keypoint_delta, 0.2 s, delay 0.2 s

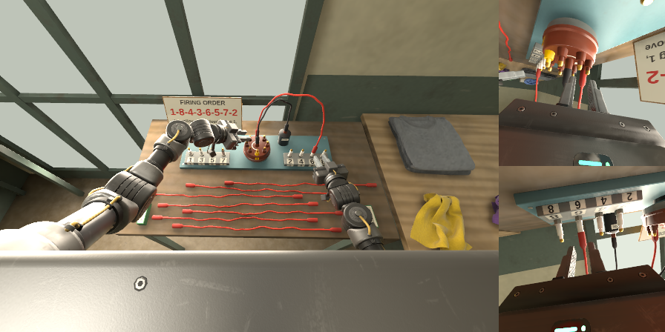R 282 708 442, -10 37 92, -99 4 -13, 24. L -16 675 531, 69 59 42, -48 -6 87, 24. Base. Head 0 60. Camera 818, 0 87 50, 100 0 0

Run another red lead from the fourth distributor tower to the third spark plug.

R504492482506526488510542480 L481501452466500527463524531 B500500500
